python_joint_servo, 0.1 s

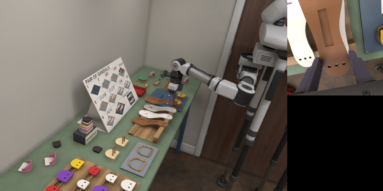R joints -92 90 82 110 -93 -98 -17, 610 290 109, 0 0 -100, 0 -100 0, 48. Torso joints 598. Base. Camera 373 1486 761, 29 -83 -47, -92 -38 11
arm.servo_j([-1.614, 1.570, 1.432, 1.911, -1.616, -1.706, -0.297])
arm.gripper.move(0.048)
torso.move(0.598)
base.move(0.000, 0.000, 0.000)

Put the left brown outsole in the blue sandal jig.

arm.servo_j([-1.570, 1.563, 1.426, 2.017, -1.633, -1.706, -0.447])
arm.gripper.move(0.038)
torso.move(0.600)
